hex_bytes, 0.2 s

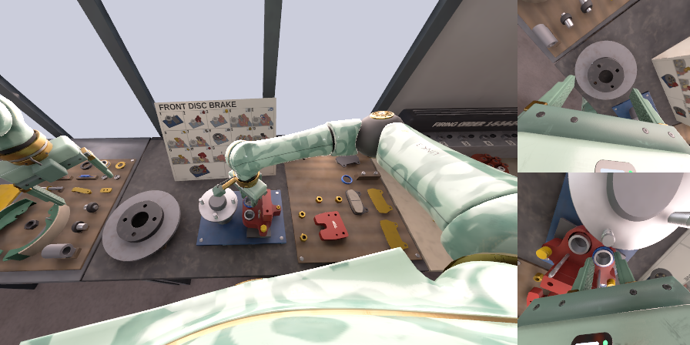R -32 517 266, 1 100 -1, -72 1 69, 36. L -438 371 227, 0 100 -1, 69 0 73, 100. Base. Head -12 54. Camera 594, 0 81 59, 100 0 0

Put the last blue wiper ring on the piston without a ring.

7F77F7669800800800ABA800800800800800800174800800800800800
